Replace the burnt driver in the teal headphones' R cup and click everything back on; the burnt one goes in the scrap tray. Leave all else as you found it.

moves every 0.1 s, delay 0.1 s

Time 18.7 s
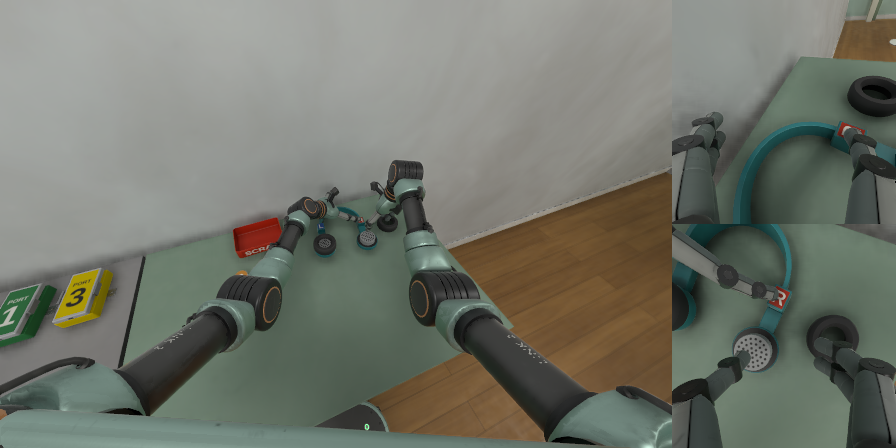C548 R533645384487598515576500565069t500455645i512541647m488541646e546601296 L505651410555552565567518428126t500576645i512426647m488426647e457606295

R483506484490503492500t500521497i500484498m500484498
R490510490494502495500t500501500i500501500m500501500 Lt500498501
R496508495t500494501
Rm500509501
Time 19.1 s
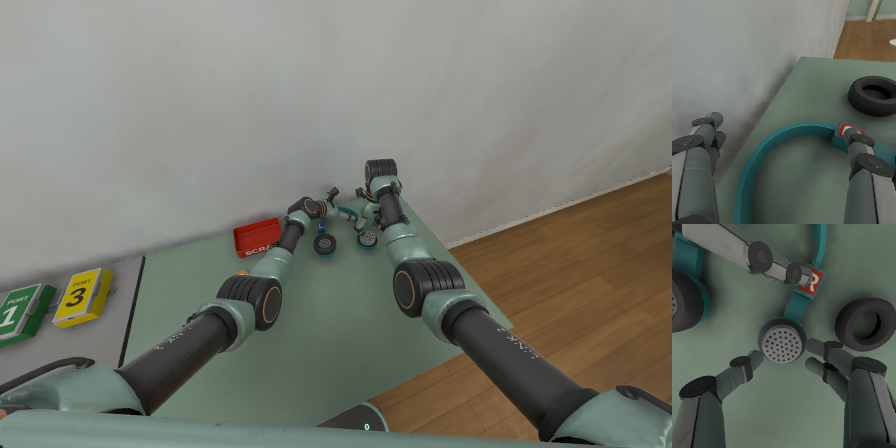C548 R526648377500600501579500561045t500469644i512531646m488531645e539595298 L505651410555552565567518428126t500576645i512426647m488426647e457606295

Lt500498501
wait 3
R501500499
R502500500 Lt500498500
hold
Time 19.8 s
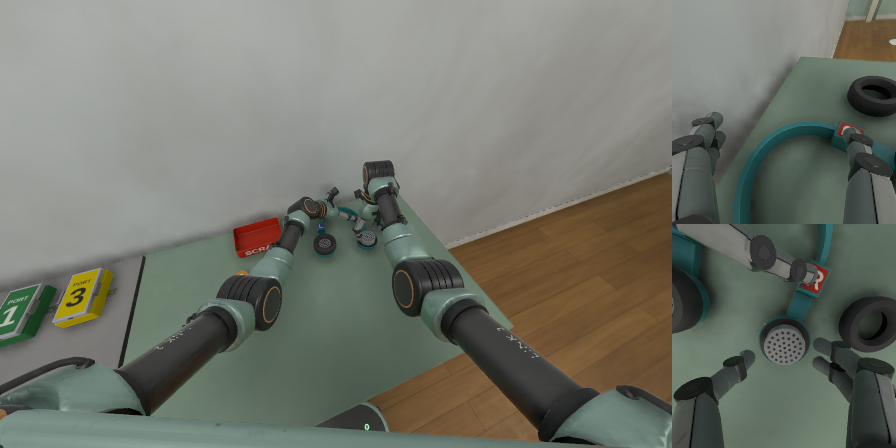C548 R526649377500600500579500561063t500459646i512540647m488540646e539595298 L505651410556552565567518428126t500575646i512426647m488426647e457606295

hold
Lt500498501
hold
R500502499t500502499i500498500m500498500
R500509499t500509499i500494500m500494500
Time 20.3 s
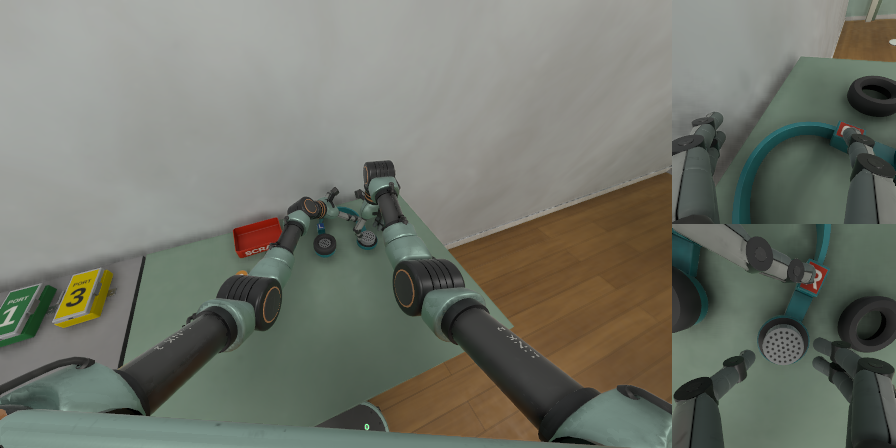C548 R526649377500600500579500561063t500459646i512540647m488540646e539595298 L505651410556552565567518428126t500575645i512426647m488426647e457606295

R500515498t500503500i500498500m500498500
R500516499t500499500
R500512499
R500506499t500498500
